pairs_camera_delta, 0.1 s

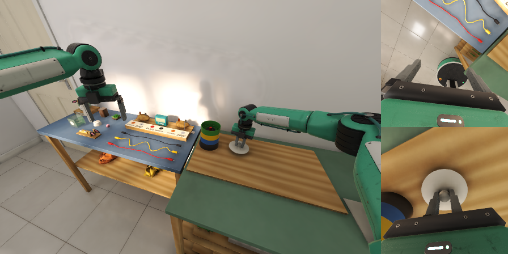R 279 100 801, 0 82 57, 87 28 -41, 23. L -314 -35 533, 0 83 56, 100 -5 8, 110. Base. Camera 587, 0 -83 -56

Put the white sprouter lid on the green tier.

R: position x=+0 y=-36 z=-26 rotation rx=+0.1 ry=+0.0 rz=+0.0 grip=-23 | L: position x=+0 y=+0 z=+0 rotation rx=+0.0 ry=+0.0 rz=+0.0 | base forward=+0 left=+0 turn_left=+0.0
